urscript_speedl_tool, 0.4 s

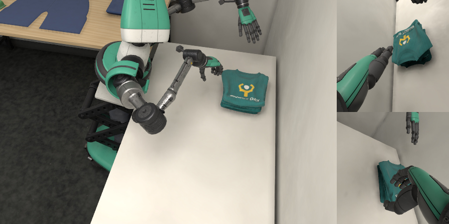R 192 1079 1170, 14 99 -1, 72 -9 68, 46, tips 15 16 124, 21 78 125, 4 77 125, -13 78 122, -27 80 109. L 397 1053 1454, 17 98 -3, -20 7 98, 29, tips 55 -104 74, 27 -143 97, 4 -153 102, -18 -145 98, -40 -123 85. Base. Camera 1268, 0 75 66, 100 0 0

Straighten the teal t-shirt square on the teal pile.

speedl(in_tool([0.000, 0.000, 0.000, 0.00, 0.00, 0.00]), a=5) # right
rq_move(133) # right
set_thumb([0.000, 0.000, 0.000]) # right
set_index([0.000, 0.000, 0.000]) # right
set_middle([0.000, 0.000, 0.000]) # right
set_ring([0.000, 0.000, 0.000]) # right
set_little([0.000, 0.000, 0.000]) # right
speedl(in_tool([0.000, 0.000, 0.000, 0.00, 0.00, 0.00]), a=5) # left
rq_move(178) # left
set_thumb([0.000, 0.000, 0.000]) # left
set_index([0.000, 0.000, 0.000]) # left
set_middle([0.000, 0.000, 0.000]) # left
set_ring([0.000, 0.000, 0.000]) # left
set_little([0.000, 0.000, 0.000]) # left
set_base([0.000, 0.011, 0.132])
